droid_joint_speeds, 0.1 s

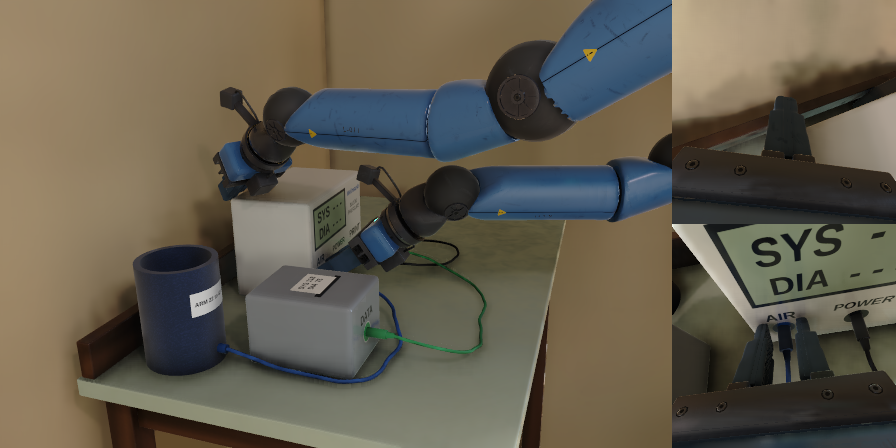R joints -24 14 78 151 44 35, 668 -42 52, 81 -2 -58, -1 -100 2, 26. L joints -15 49 39 20 -36 155, 833 -36 166, 71 -40 -58, -50 -87 -1, 0. Torso joints 685. Base. Camera 310 822 421, 36 -88 -31, -93 -36 -4

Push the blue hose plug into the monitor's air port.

[0.00, 0.00, 0.00, 0.00, 0.00, 0.00, 0.66, 0.00, 0.00, 0.01, 0.00, 0.00, 0.00, 1.00, 0.000, 0.000, 0.000, 0.00]
